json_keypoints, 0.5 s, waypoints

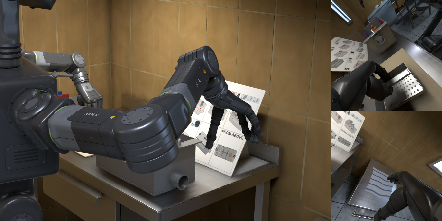R 427 -333 274, 0 0 -100, 100 0 0, 96, tips 15 -12 123, 21 106 124, 4 106 125, -13 107 122, -28 104 102. L 407 542 81, 0 0 -100, -20 98 0, 13, tips 15 -28 124, 24 -56 126, 7 -56 125, -10 -40 66, -21 -39 60. Base. Camera -317 -1337 723, 47 83 -29, 87 -49 1
{"right": {"points": [427.5, -332.7, 394.3, 369.3, -332.8, 274.4, 485.3, -332.8, 274.2], "thumb": [15.0, -12.0, 123.1], "index": [21.1, 105.6, 124.2], "middle": [4.0, 106.3, 125.3], "ring": [-12.5, 106.7, 121.6], "little": [-28.1, 104.4, 102.2]}, "left": {"points": [406.6, 541.5, 201.1, 403.5, 558.3, 81.2, 410.2, 525.6, 81.1], "thumb": [14.9, -27.7, 124.3], "index": [23.8, -55.8, 126.0], "middle": [6.6, -56.3, 125.4], "ring": [-9.8, -40.2, 66.1], "little": [-20.9, -39.0, 59.8]}, "base": [0.0, 0.0, 0.000]}

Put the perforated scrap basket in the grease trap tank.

{"right": {"points": [427.5, -332.5, 394.4, 369.3, -332.5, 274.5, 485.3, -332.5, 274.3], "thumb": [14.9, -12.0, 123.1]}, "left": {"points": [407.2, 542.4, 233.4, 404.9, 552.5, 113.4, 409.2, 532.9, 113.4], "thumb": [16.9, -45.7, 119.3], "index": [21.9, -48.2, 122.4], "middle": [5.6, -48.0, 121.5], "ring": [-9.8, -40.1, 60.9], "little": [-20.1, -39.6, 54.9]}, "base": [-0.2, 0.3, 0.000]}
